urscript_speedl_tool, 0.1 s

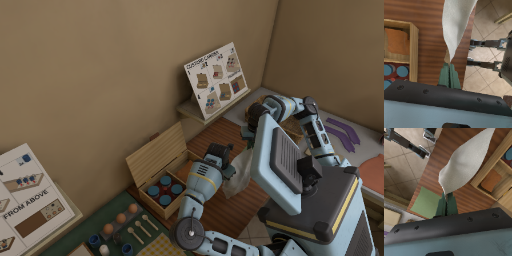R 276 819 811, -3 100 -2, -100 -3 -5, 2. L 147 865 680, 22 95 21, 67 1 -74, 2. Base. Camera 1141, 0 65 76, 100 0 0

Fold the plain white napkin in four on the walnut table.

speedl(in_tool([0.017, -0.031, 0.037, 0.02, -0.03, 0.69]), a=5) # right
rq_move(254) # right
speedl(in_tool([-0.006, 0.043, -0.010, 0.03, -0.21, -0.10]), a=5) # left
rq_move(254) # left
set_base([0.000, 0.000, 0.00])
